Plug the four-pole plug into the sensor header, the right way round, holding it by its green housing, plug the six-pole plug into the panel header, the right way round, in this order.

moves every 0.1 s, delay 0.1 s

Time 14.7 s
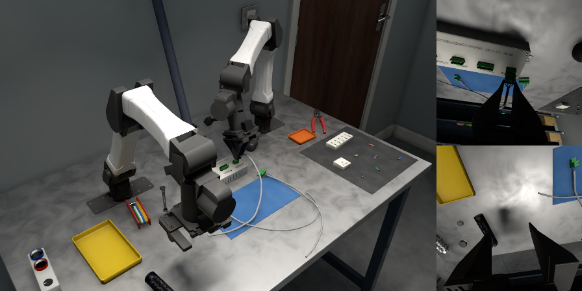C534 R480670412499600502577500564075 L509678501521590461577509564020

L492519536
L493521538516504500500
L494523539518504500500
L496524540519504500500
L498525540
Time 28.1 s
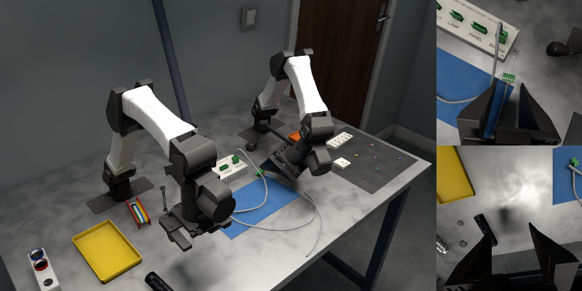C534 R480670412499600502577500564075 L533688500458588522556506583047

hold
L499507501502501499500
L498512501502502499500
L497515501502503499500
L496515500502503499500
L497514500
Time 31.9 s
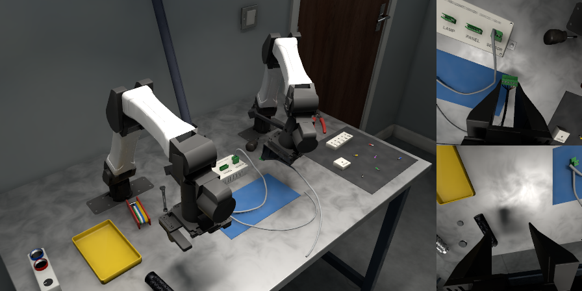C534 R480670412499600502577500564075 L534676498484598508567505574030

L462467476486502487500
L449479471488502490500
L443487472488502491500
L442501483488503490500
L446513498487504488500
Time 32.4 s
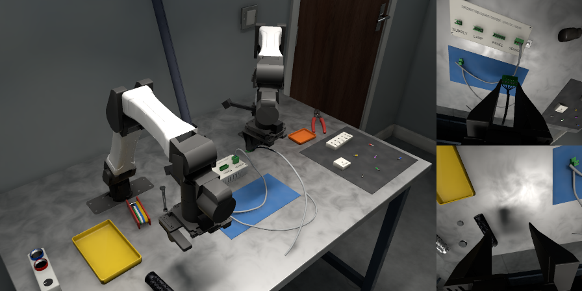C534 R480670412499600502577500564075 L518663488502599488570508571030

L458523511485504487500
L471527519484504487500
L483523521486503490500
L491515516488502493500
L496508509492501496500
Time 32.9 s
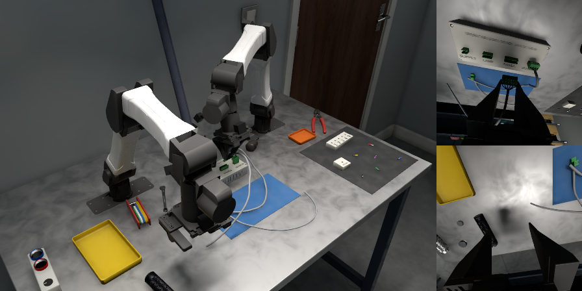C534 R480670412499600502577500564075 L502672492519593469575507565030

hold
hold
hold
hold
hold
L497505500500502500500
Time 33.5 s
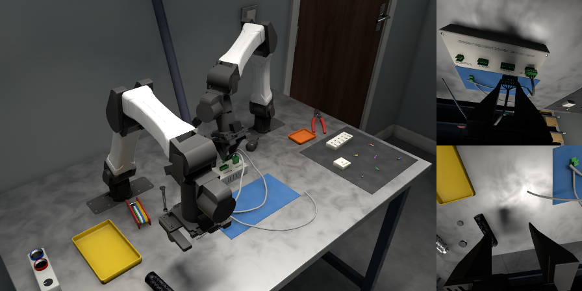C534 R480670412499600502577500564075 L501674494522590463576508564030

L495510499501503500500
L495512499
L496511499
L498509500
hold
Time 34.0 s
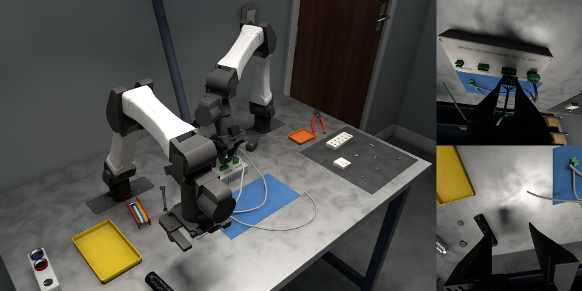C534 R480670412499600502577500564075 L499677494521591463578508562030

L499504500
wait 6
L498501500
L497500500
L497501500
L497502499
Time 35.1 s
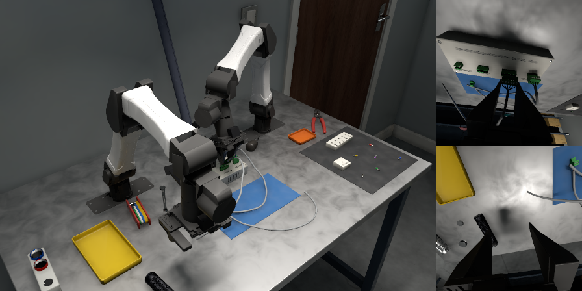C534 R480670412499600502577500564075 L499678494521591463578508562030

L498504499
L498505499
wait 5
L498500498
L498495498
L499494497499500501500
L500495496
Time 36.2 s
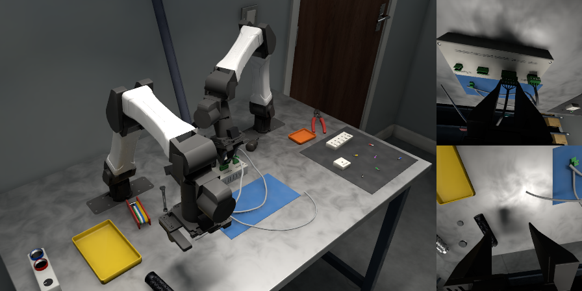C534 R480670412499600502577500564075 L499678494521591464578507562030

L499496496498500502500
hold
hold
hold
hold
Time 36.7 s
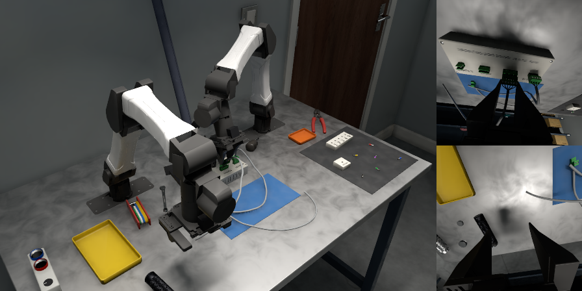C534 R480670412499600502577500564075 L499678494520591463578508562030

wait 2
L501498497499500500500
L503498497499500499500
L502499496
L500501496
L499504498
L501506498
L502506499500499499500
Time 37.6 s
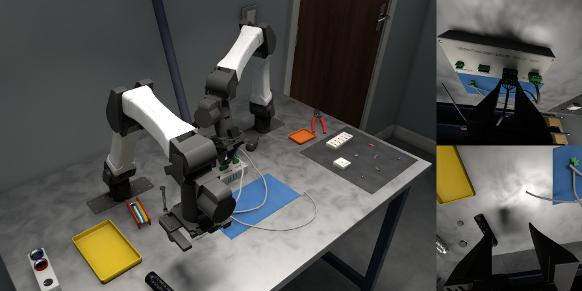C534 R480670412499600502577500564075 L499678493521591463578508562030

hold
hold
hold
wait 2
L500510507503501498507
L498515515507502498500
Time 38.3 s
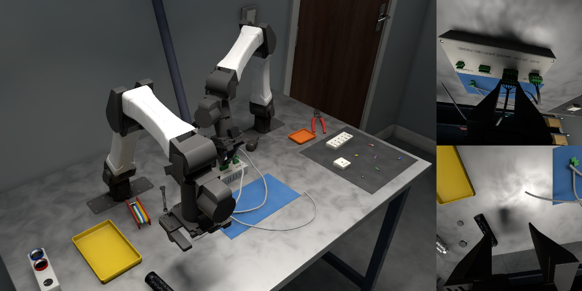C534 R480670412499600502577500564075 L499678493520591463578508562030

L496516520509503499500
L494517526511504500500
L492518530513505500500
L490519534514505500500
L489521538515505500500
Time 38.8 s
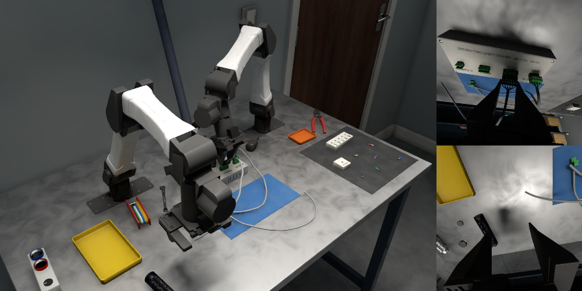C534 R480670412499600502577500564075 L498678494520591463578508562030

L489524540516505501500
L491525541518505501507
L493526540519506500500
L496525539519505500500
L497526539519505500500
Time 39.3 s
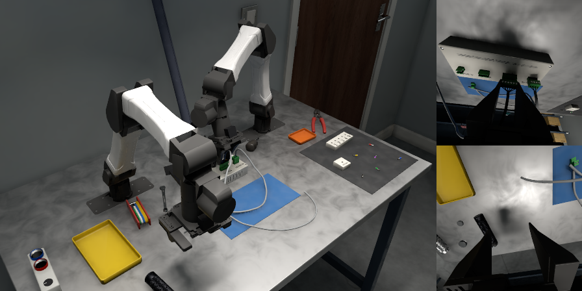C534 R480670412499600502577500564075 L496679496520591463579508561030

hold
hold
hold
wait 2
L497525538519505499490
L498525537
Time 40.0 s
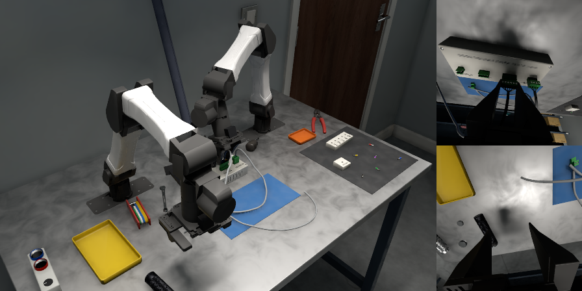C534 R480670412499600502577500564075 L496679496519591463578508561030

L502524531513503497500
L506523523507501494500
L510522516501499491500
L514523510499497489500
L520531511505497488500
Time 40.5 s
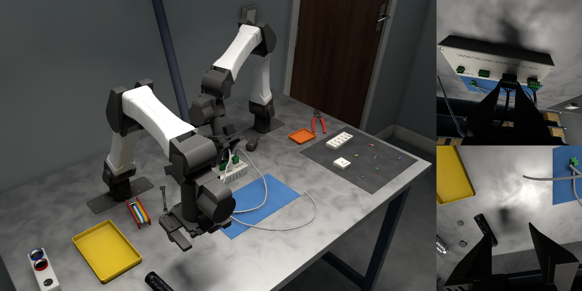C534 R480670412499600502577500564075 L496679496524587456578510562030

L526541515513497488500
L532552522518497486500
L540562528523496483500
L544568532525496480500
L546569533525495480500
